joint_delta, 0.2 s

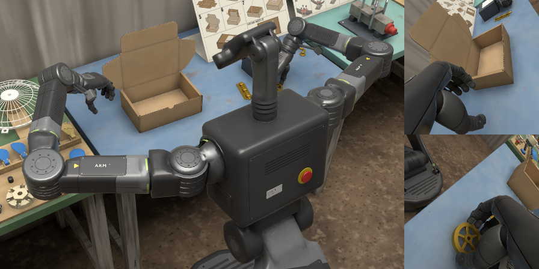R joints 94 76 -91 88 127 -82 -95, 429 -384 18, 2 3 -100, -20 98 3, 51, tips 15 8 124, 21 75 126, 4 75 125, -12 68 122, -28 70 109. L joints 106 66 -86 98 124 -62 -43, 513 242 153, 7 -16 -98, -35 92 -18, 50, tips 15 -14 124, 21 -79 125, 4 -80 126, -12 -79 122, -27 -82 109. Torso joints 172. Base. Camera -655 684 1211, 59 -41 -69, -55 -84 3

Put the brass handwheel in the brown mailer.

R505503506503503491506485t501517499i500492499m500495499r500501500l500500500 L500501500501500501500501t500500500i500500501m500500500r500500500l500500500 B500500500
